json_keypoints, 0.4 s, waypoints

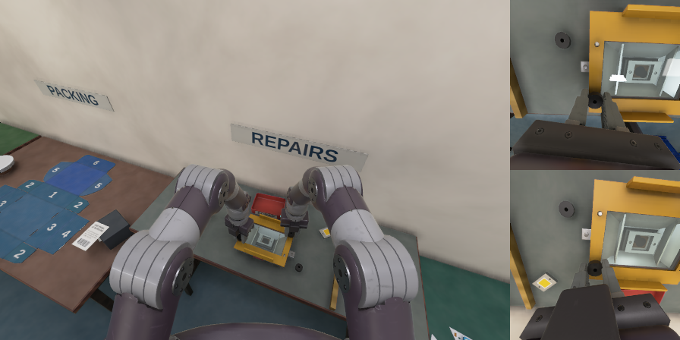R 502 -126 1052, 0 0 -100, 8 100 0, 27. L 480 70 1050, 0 0 -100, -48 -88 0, 26. Base. Camera 26 2 1839, 72 2 -69, 3 -100 0
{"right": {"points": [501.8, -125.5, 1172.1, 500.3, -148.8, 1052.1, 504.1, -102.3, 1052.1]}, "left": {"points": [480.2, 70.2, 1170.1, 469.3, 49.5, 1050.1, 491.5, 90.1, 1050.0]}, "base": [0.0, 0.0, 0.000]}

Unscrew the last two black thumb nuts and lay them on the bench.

{"right": {"points": [501.0, -124.1, 1171.2, 487.1, -151.3, 1051.1, 517.4, -97.7, 1051.2]}, "left": {"points": [479.6, 70.2, 1169.8, 456.1, 52.2, 1049.5, 505.5, 88.6, 1050.1]}, "base": [0.1, -0.4, 0.000]}
